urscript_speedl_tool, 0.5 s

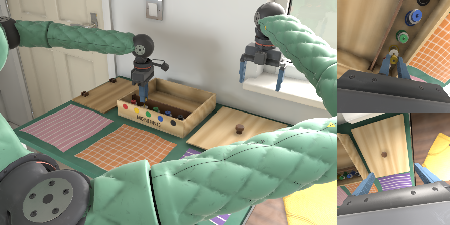R 296 438 964, 0 100 0, 84 0 -54, 110. L -96 584 1141, 0 100 0, -31 0 -95, 20. Base. Camera 671, 0 50 87, 100 0 0

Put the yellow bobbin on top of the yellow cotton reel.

speedl(in_tool([0.000, -0.001, -0.001, 0.00, 0.00, 0.00]), a=5) # right
rq_move(0) # right
speedl(in_tool([0.001, -0.001, 0.007, 0.00, 0.01, 0.01]), a=5) # left
rq_move(222) # left
set_base([0.000, 0.000, 0.000])
